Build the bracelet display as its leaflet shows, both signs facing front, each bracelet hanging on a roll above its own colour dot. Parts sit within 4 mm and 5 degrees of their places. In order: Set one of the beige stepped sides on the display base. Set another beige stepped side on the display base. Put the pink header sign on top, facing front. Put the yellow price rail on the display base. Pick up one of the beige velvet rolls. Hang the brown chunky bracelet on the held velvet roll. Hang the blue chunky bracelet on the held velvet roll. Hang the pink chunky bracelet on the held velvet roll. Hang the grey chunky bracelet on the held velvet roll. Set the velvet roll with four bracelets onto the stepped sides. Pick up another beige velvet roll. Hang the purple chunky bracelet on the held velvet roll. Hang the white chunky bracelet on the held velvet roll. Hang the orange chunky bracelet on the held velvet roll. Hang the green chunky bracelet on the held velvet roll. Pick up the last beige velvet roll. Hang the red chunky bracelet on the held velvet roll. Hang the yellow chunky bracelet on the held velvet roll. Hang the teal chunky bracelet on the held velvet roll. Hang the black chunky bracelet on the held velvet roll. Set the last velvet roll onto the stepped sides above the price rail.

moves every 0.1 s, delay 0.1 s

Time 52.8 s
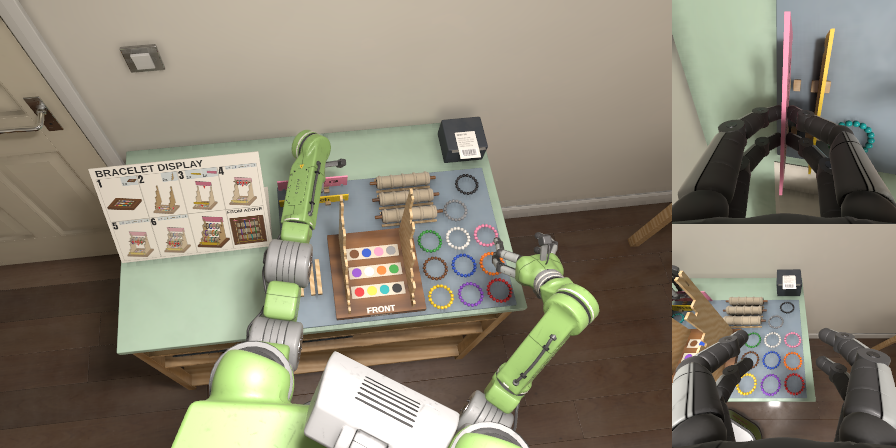C565 R609795371491564576599499513078t519453647i518547647m482547646r482453647e582808278 L489851445498598519511520403000t518508646i518493646m482493646r482508647e480785356

L528476508501502499500
L534480512500501500500
L535484514
L527489511500499500500
L516492505500499500500
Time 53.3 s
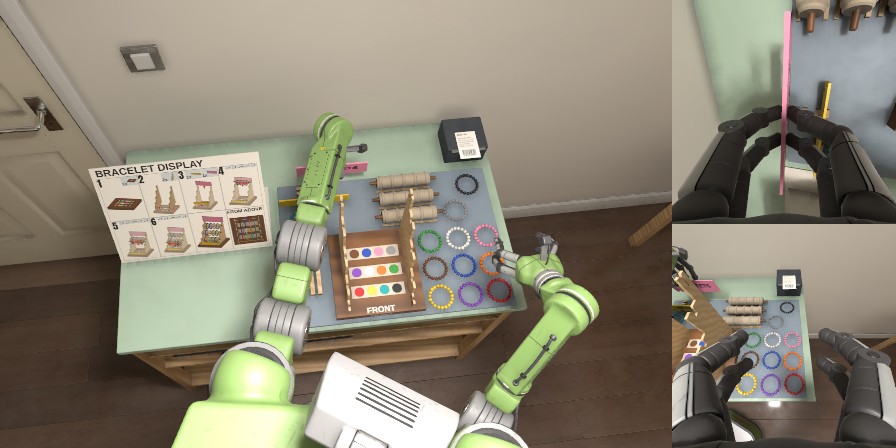C565 R609795371491564576599499513078t519453647i518547647m482547646r482453647e582808278 L505842451498598520510520402000t518508646i518493646m482493646r482508647e487775362

L507495501
L501497498500500500500
hold
hold
hold
hold
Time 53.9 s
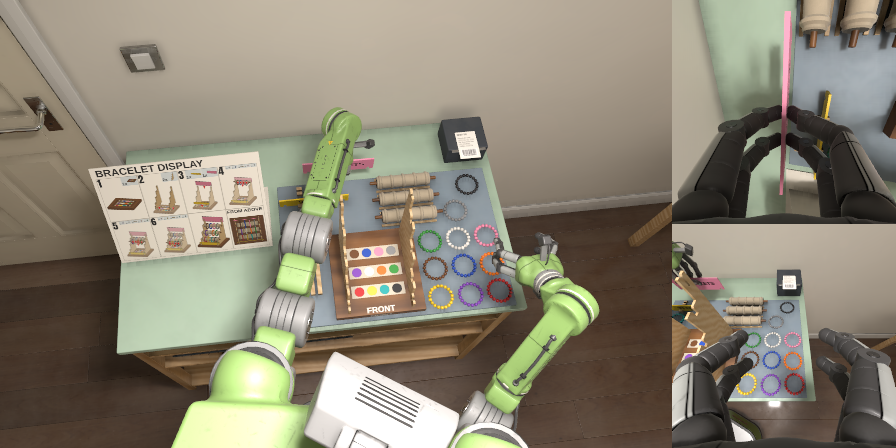C565 R609795371491564576599499513078t519453647i518547647m482547646r482453647e582808278 L507840452498598519510519402000t518508646i518493646m482493646r482508647e490770365

hold
L499499497
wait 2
L499499498
hold
B497503500
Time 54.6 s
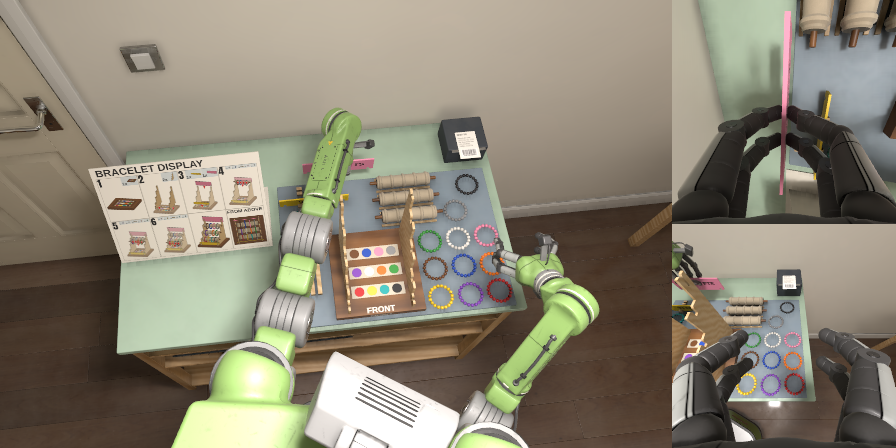C565 R609795371491564576599499513078t519453647i518547647m482547646r482453647e582808278 L507840452498598519510519402000t518508646i518493646m482493646r482508647e490770365

L499499497 B489512500
B477523500
B468533500
B464537500
B467535500
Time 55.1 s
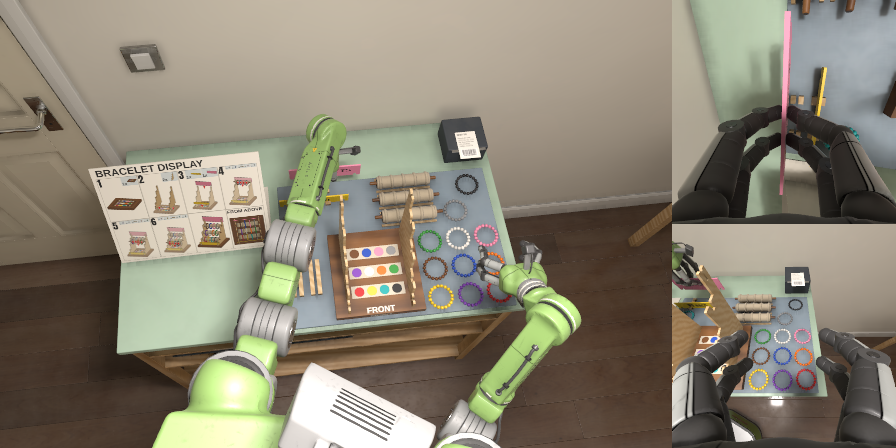C565 R596795365491564576599499513078t519453647i518547647m482547646r482453647e571808273 L495841446498598519510519402000t518508646i518493646m482493646r482508647e479771360

B474527500
B485515500
hold
Li500511495r500485493
hold
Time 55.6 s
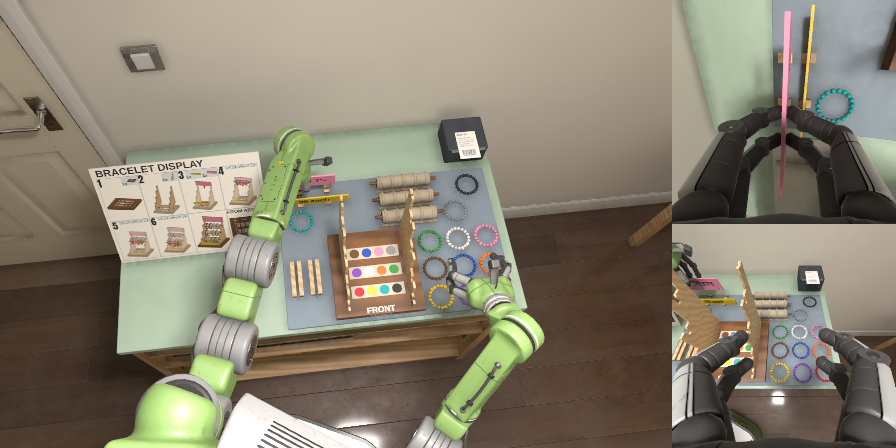C565 R583794359491564576599498513078t519453647i518547647m482547646r482453647e556808266 L481840439498598519510520402000t518508646i518493646m482493646r482508647e465770353

hold
hold
hold
hold
hold
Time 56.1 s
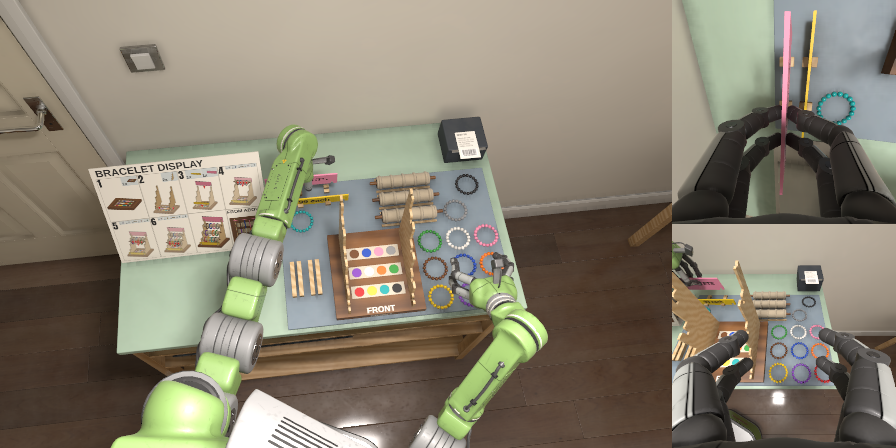C565 R583794359491564577599498513078t519453647i518547647m482547646r482453647e556808266 L482840440498598519510520402000t518508646i518493646m482493646r482508647e465771353

hold
hold
L503491496e502502497
L507481493e504505494
L514468489501499500500
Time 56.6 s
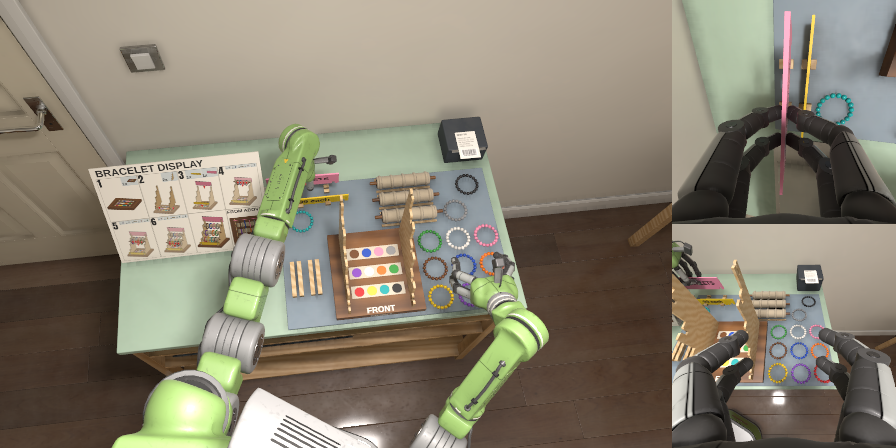C565 R584795359491564576599499513078t519453647i518547647m482547646r482453647e556808266 L483838440498598519510519402000t518508646i518493646m482493646r482508647e465771352

L521458486
L525451485501499501500
L526450484501499501500
L527450483501499500500
L527451482
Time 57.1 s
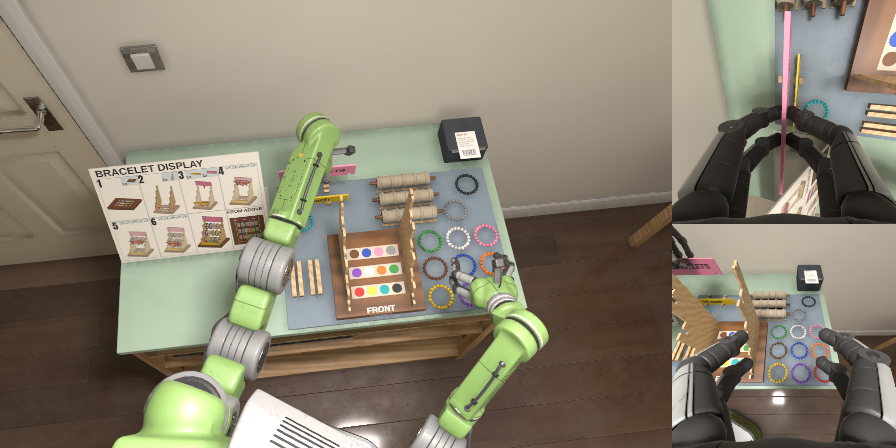C565 R584795359491564576599499513078t519453647i518547647m482547646r482453647e557808266 L497813432497597522512522403000t518508646i518493646m482493646r482508647e472761346

L527452481500499500500
L528454479499499500500
L531458476497499500500
L534462474495500500500
L535469471492500499500e523497505
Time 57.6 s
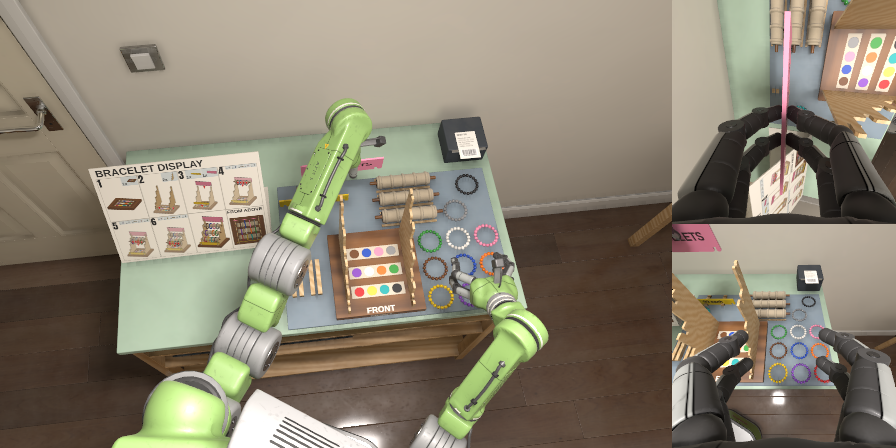C565 R583795359491564576599499513078t519453647i518547647m482547646r482453647e557808266 L513790421497598519513519403000t518508646i518493646m482493646r482508647e481747342

Re500500501 L535477468490501498500e522497505
L532490469490502498500
L528497472490501498500
L519502478492501499500
L510500486495501499500
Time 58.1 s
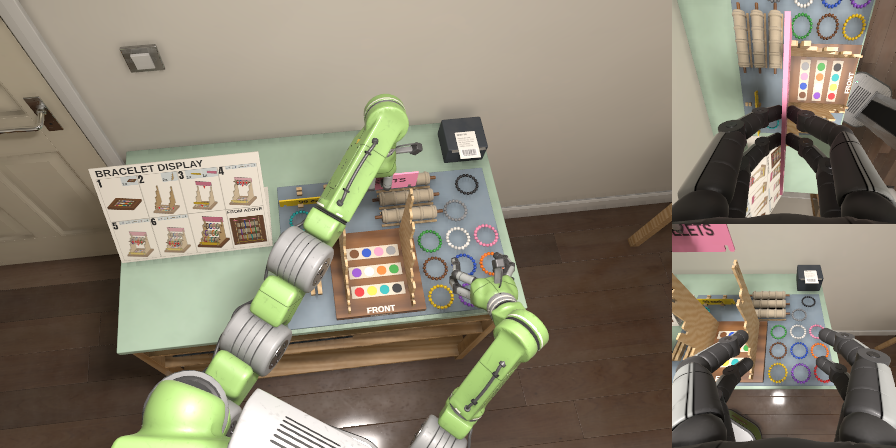C565 R584795359491564576599499513078t519453647i518547647m482547646r482453647e556808266 L529784407499600503512503401000t518508646i518493646m482493646r482508647e488742342

L503501492e502504501
L499500497499500499500e500507501
hold
hold
hold
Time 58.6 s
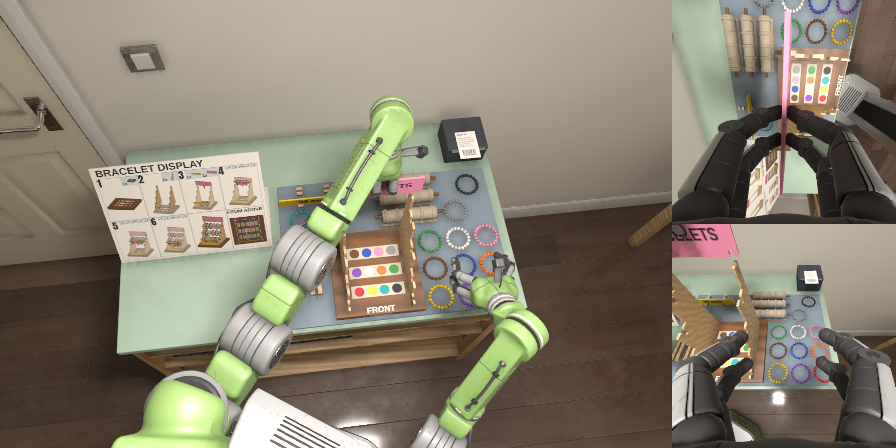C565 R584795359491564576599499513078t519453647i518547647m482547646r482453647e557808266 L531784405500600500511500401000t518508646i518493646m482493646r482508647e490741342

hold
hold
L497500498
hold
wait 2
L498500498502500500500t500486493i500519491m500520490r500477488
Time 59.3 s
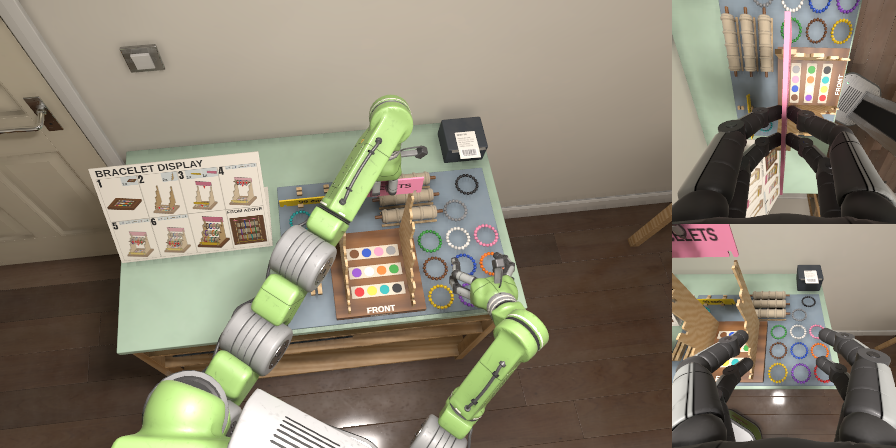C565 R584795359491564576599499513078t519453647i518547647m482547646r482453647e557808266 L531785405500600500511500401000t518508646i518493646m482493646r482508647e490741342

L497503497504499500500t500479488i500528483m500529482r500468479
Re501499501 L496505497505499501500m500530482e500524495
L496505497505499501500i500529482m500530481
L497505497
L497505498r500469480
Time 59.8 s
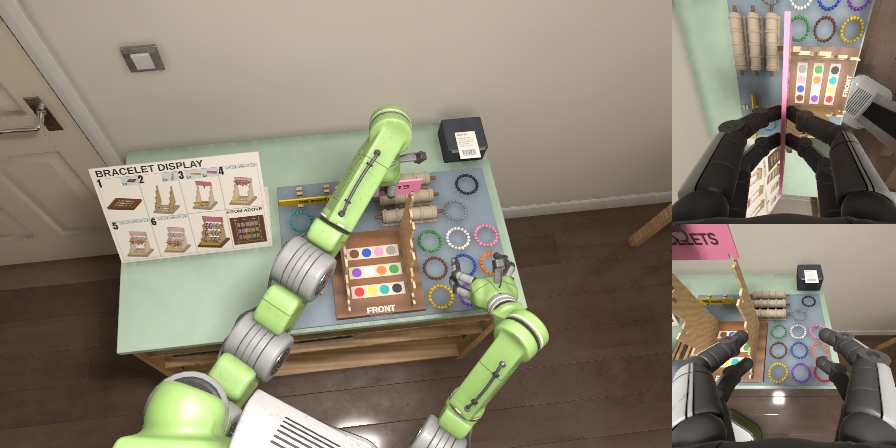C565 R584795359491564576599499513078t519453647i518547647m482547646r482453647e557808266 L530787405499600507512507401000t518507645i518494646m482493646r482507646e490749340

L498505498501500500500
L498505498
L498505498
L498505499
L499505499
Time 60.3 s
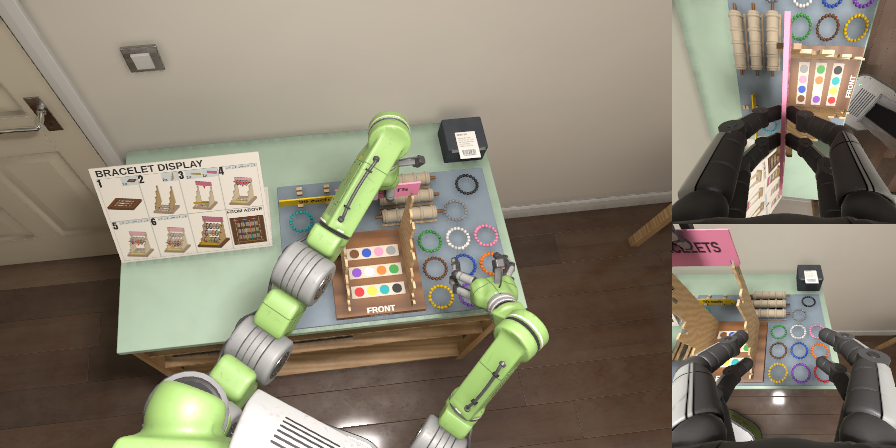C565 R584795359491564576599499513078t519453647i518547647m482547646r482453647e556808266 L530790405499600508512508401000t518507645i518494646m482493646r482507646e489753339

L499506498
L498505498
L498504499
L498505499
L498506498
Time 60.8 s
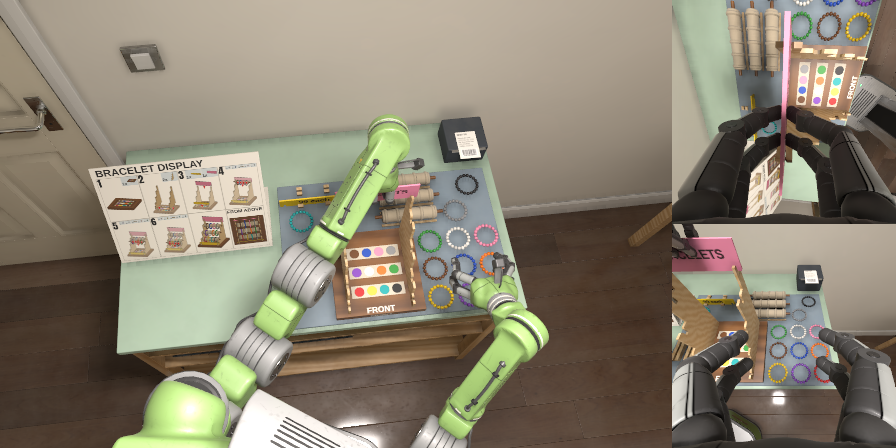C565 R584795359491564576599499513078t519453647i518547647m482547646r482453647e556808266 L530793405499600508512508401000t518507645i518494646m482493646r482507646e489756339

L499505498
L499505499
L499505499
L498505498
L498505498
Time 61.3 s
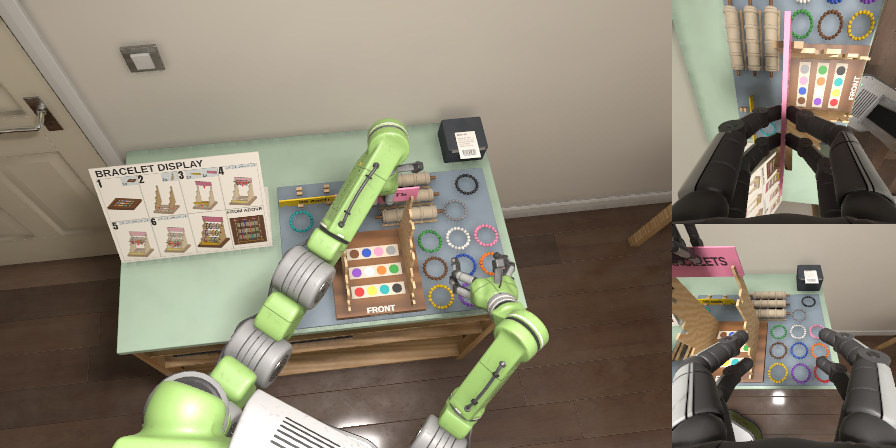C565 R584795359491564576599499513078t519453647i518547647m482547646r482453647e556808266 L530796405499600508512508401000t518507645i518494646m482493646r482507646e489759339

L498505499
L499504499
hold
hold
hold
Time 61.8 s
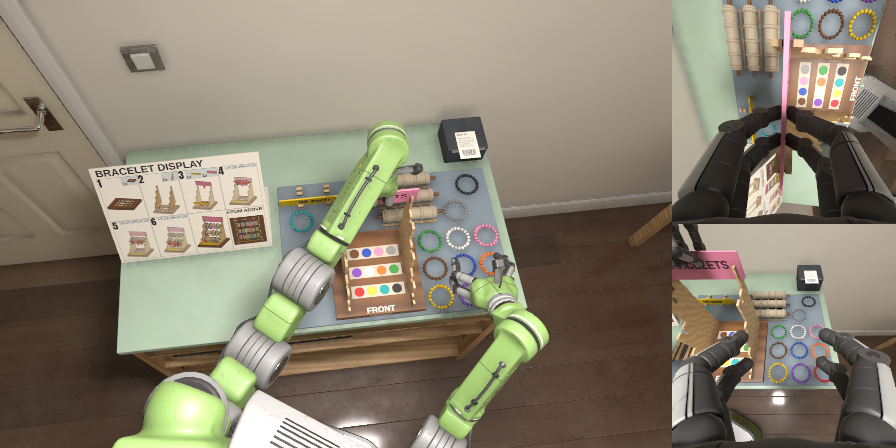C565 R584795359491564576599499513078t519453647i518547647m482547646r482453647e556808266 L530798405499600508512508401000t518507645i518494646m482493646r482507646e489760339

L498501499t500490495i500515493m500516493r500483492
L498500499t500500501i500501500m500501500r500499500
Lt500501500i500499500m500499500r500501500
Lt500501500i500499500m500499500r500501500
Lt500502499i500498499m500499499r500501499
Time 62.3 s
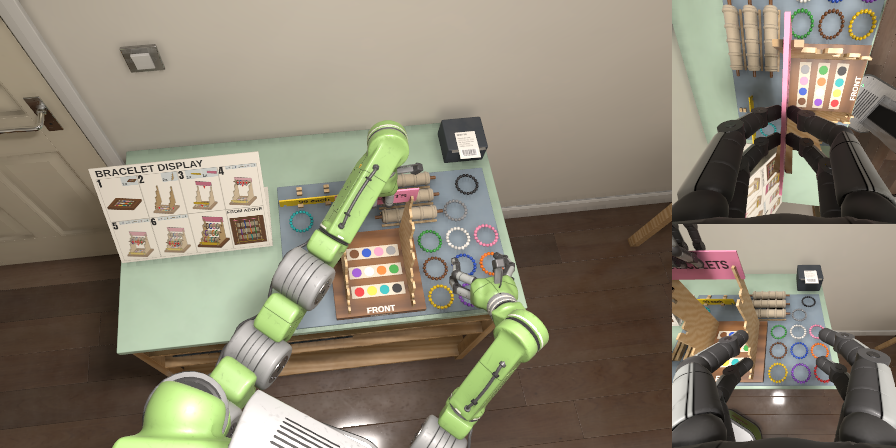C565 R584795359491564576599499513078t519453647i518547647m482547646r482453647e557808266 L530797405499600508512508401002t518509646i518491647m482491647r482509647e489759339

Lt500502499i500498499m500498499r500502499
Lt500508500i500492500m500492500r500508500
Lr500509500
Lt500504501r500506501
Lr500502500
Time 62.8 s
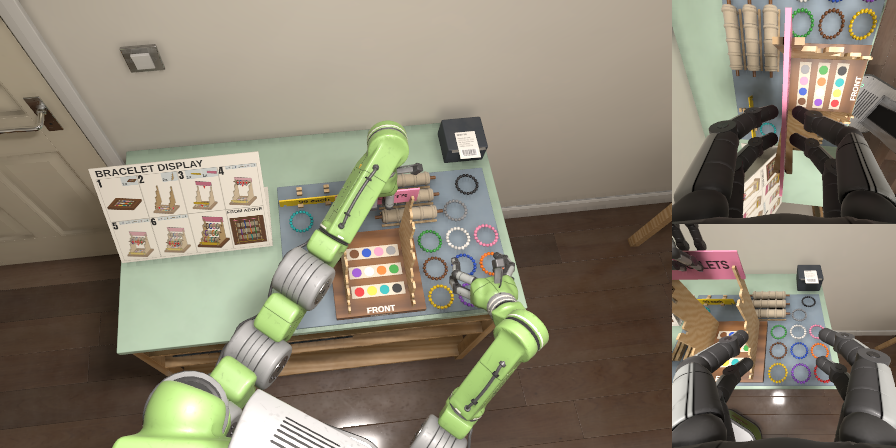C565 R584795359491564576599499513078t519453647i518547647m482547646r482453647e557808266 L530798405499600508512508401016t518517646i518485646m482484646r482516646e489760339

hold
L499497498
L499490498
L498482498
L498475498
L497474501t500501500
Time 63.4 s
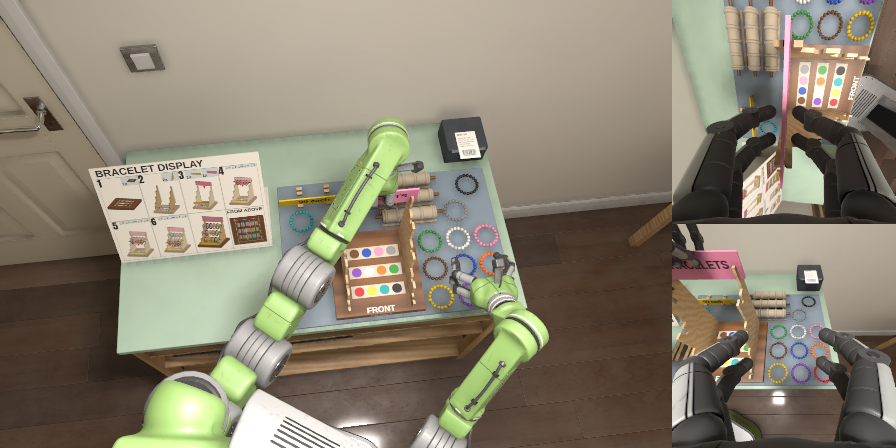C565 R584795359491564576599499513078t519453647i518547647m482547646r482453647e556808266 L530793405499600508512508401017t518516646i518483647m482483647r482517646e489754339

L493479507502501499500
L487488515505502499500
L477499527508503498500
L469510535510503496500
L464523535510502495500
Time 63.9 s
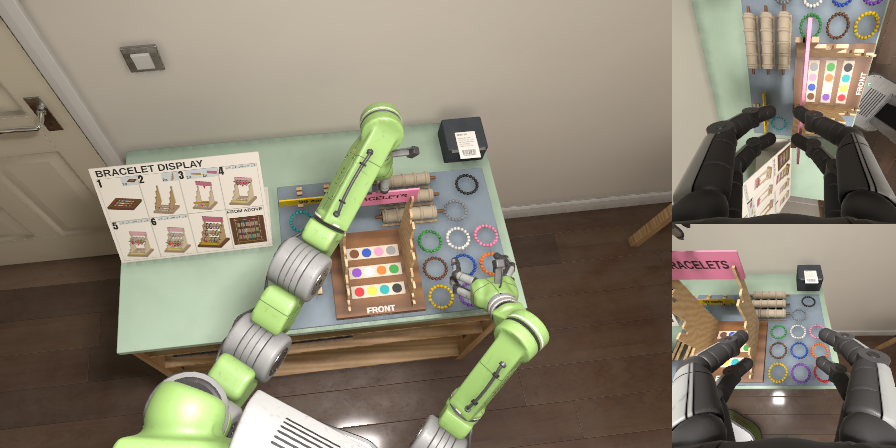C565 R584795359491564576599499513078t519453647i518547647m482547646r482453647e557808266 L523786414502599516509516402018t518517646i518483647m482483647r482517646e485756343

L463532531509502495500
L464540525507501495500
L467545519505500495500
L470550513504500496500
L471552510503500497500
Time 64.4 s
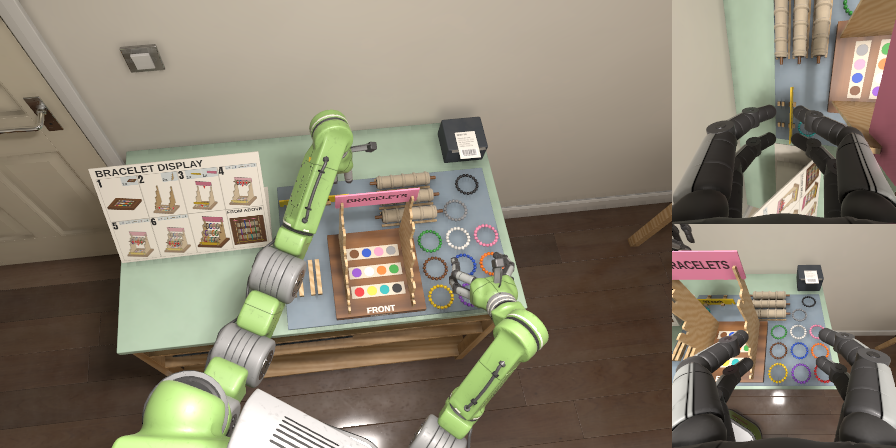C565 R583795359491564576599499513078t519453647i518547647m482547646r482453647e557808266 L507804428510596527509526404018t518517646i518483647m482483647r482517646e474776346

L473555507502500498500
L474555506
L476555504501500499500
L478552504
L482544503
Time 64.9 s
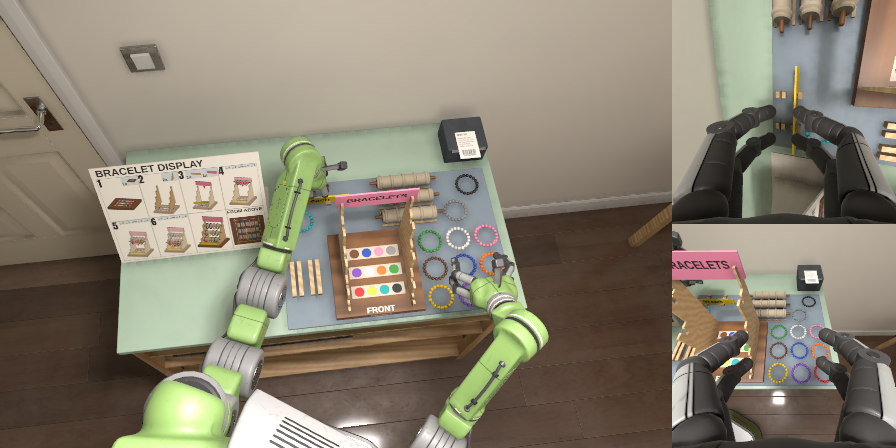C565 R583795359491564576599499513078t519453647i518547647m482547646r482453647e557808266 L493833433514594530510529405018t518517646i518483647m482483647r482517646e465796343

L486534502
L490524501
L494513500
L498505499
hold
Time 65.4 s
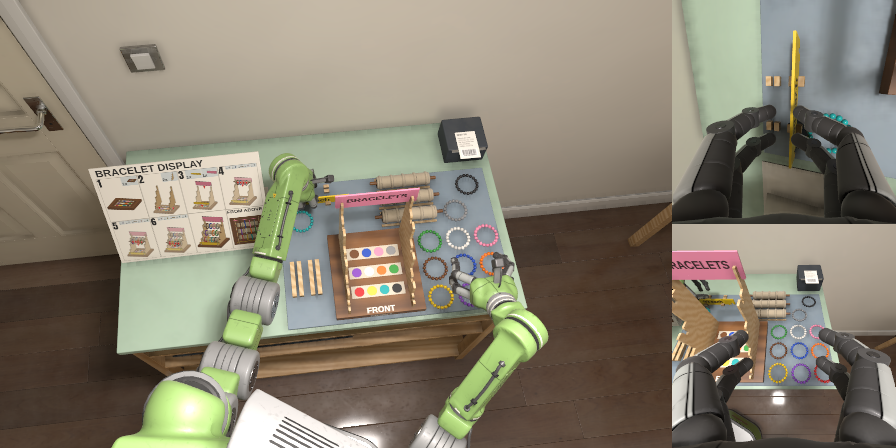C565 R583795359491564576599499513078t519453647i518547647m482547646r482453647e557808266 L486850435514594530510529405018t518517646i518483647m482483647r482517646e461803341

hold
hold
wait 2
L501498500
hold
hold
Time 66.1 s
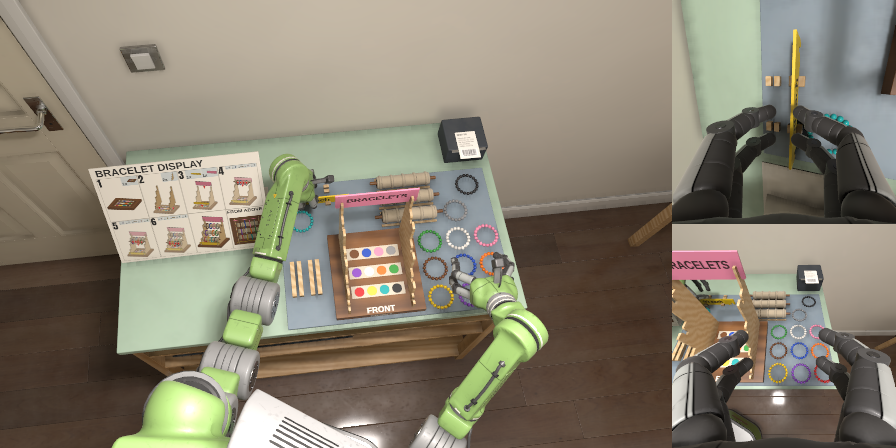C565 R583795359491564576599499513078t519453647i518547647m482547646r482453647e557808266 L487850435514594531510529405018t518517646i518483647m482483647r482517646e461803341

hold
L503507498
L506514499
L506520499
L505520499t500498500i500503500m500503500r500498500
